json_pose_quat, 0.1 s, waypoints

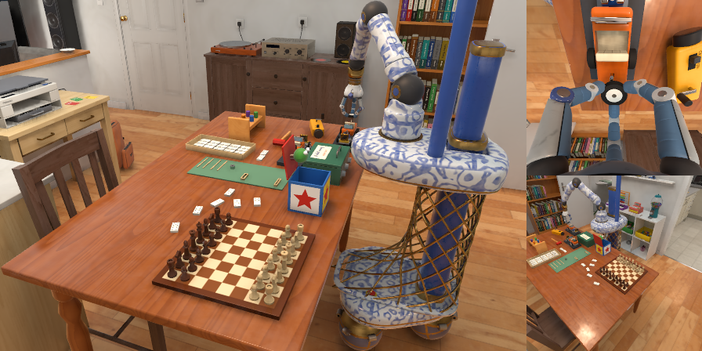R 299 -411 120, 0 -1 -100, 86 -51 0, 33, tips 0 -24 146, 20 12 146, -22 13 146. Base. Camera 59 1514 760, 30 -84 -46, -94 -34 0
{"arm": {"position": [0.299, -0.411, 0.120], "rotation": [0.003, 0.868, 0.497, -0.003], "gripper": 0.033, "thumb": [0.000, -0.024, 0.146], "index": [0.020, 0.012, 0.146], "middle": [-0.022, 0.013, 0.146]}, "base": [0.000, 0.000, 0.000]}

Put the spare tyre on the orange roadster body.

{"arm": {"position": [0.296, -0.401, 0.119], "rotation": [0.003, 0.868, 0.497, 0.001], "gripper": 0.018, "thumb": [0.000, -0.015, 0.142], "index": [0.010, 0.006, 0.141], "middle": [-0.010, 0.005, 0.141]}, "base": [0.001, 0.000, 0.000]}
